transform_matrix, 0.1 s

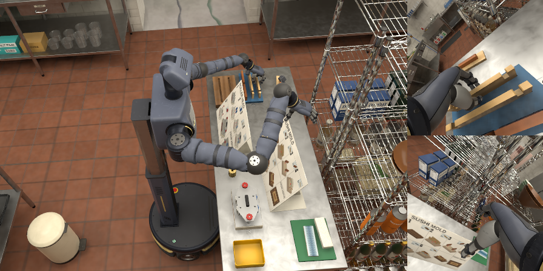R 607 -84 488, 0 0 -100, 100 0 0, 96, tips 15 -12 123, 21 106 124, 4 106 125, -13 107 122, -28 104 102. L 535 597 53, -1 0 -100, -100 -1 1, 19, tips 15 -30 124, 24 -64 125, 6 -64 125, -10 -40 66, -22 -39 60. Base. Camera 196 -1121 1758, -2 61 -79, 100 -4 -5
right matrix: 0.000 1.000 0.000 0.607 1.000 0.000 0.000 -0.084 0.000 0.000 -1.000 0.488; gripper: 0.096; thumb: 0.015 -0.012 0.123; index: 0.021 0.106 0.124; middle: 0.004 0.106 0.125; ring: -0.013 0.107 0.122; little: -0.028 0.104 0.102
left matrix: 0.015 -1.000 -0.005 0.535 -1.000 -0.015 -0.004 0.597 0.004 0.005 -1.000 0.053; gripper: 0.019; thumb: 0.015 -0.030 0.124; index: 0.024 -0.064 0.125; middle: 0.006 -0.064 0.125; ring: -0.010 -0.040 0.066; little: -0.022 -0.039 0.060
base: 0.000 0.000 0.000

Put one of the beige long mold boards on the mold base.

left matrix: 0.015 -1.000 -0.006 0.535 -1.000 -0.015 -0.004 0.597 0.004 0.006 -1.000 0.053; gripper: 0.000; thumb: 0.016 -0.042 0.123; index: 0.021 -0.056 0.123; middle: 0.005 -0.055 0.121; ring: -0.010 -0.040 0.065; little: -0.021 -0.038 0.060
base: 0.000 0.000 0.001
